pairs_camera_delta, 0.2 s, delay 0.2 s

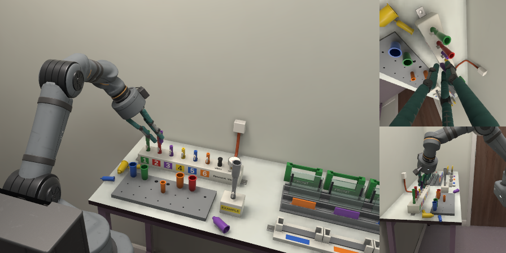R -117 35 1270, 52 67 52, -1 -61 79, 20. Base. Camera 1641, 2 -87 -50

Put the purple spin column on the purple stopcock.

position x=+33 y=-5 z=+26 rotation rx=+8.1 ry=+11.0 rz=+10.5 grip=-11
